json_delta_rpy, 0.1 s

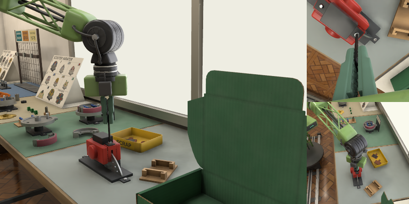R 1032 -99 146, 0 2 -100, 98 20 0, 4. Base. Camera 1286 -922 395, -15 97 -21, 99 15 -2

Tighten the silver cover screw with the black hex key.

{"arm": {"position": {"x": -1.4, "y": 0.1, "z": 0.0}, "rotation": {"roll": 0.0, "pitch": -0.2, "yaw": -8.8}, "grip": 0.00}}
